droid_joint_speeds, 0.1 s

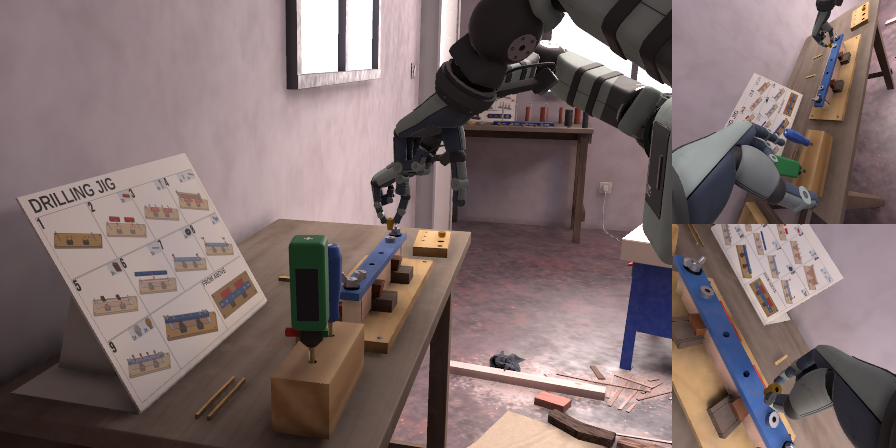R joints 119 38 64 105 54 9 -40, 554 -150 140, 0 -1 -100, 96 27 -1, 6, tips 13 25 104, 13 49 106, 6 38 53, -8 35 47. L joints 160 74 58 115 77 -24 -74, 415 318 284, 1 0 -100, -86 51 -1, 48, tips 13 2 105, 12 -80 106, 5 -36 62, -9 -34 55. Torso joints 716. Base. Camera 303 1098 432, 27 -94 -23, -96 -27 0

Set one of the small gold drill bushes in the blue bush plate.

[-0.21, -0.34, -0.05, -0.11, -0.10, 0.28, 0.27, 1.00, 0.000, 0.000, 0.000, 0.000, 0.000, 0.000, 0.000, 0.000, 0.000, 0.000, 0.000, 0.000, 0.00, 0.00, 0.00, 0.00, 0.00, 0.00, 0.00, 0.41, 0.000, 0.000, 0.000, 0.000, 0.000, 0.000, 0.000, 0.000, 0.000, 0.000, 0.000, 0.000, 0.000, 0.000, 0.000, 0.00]
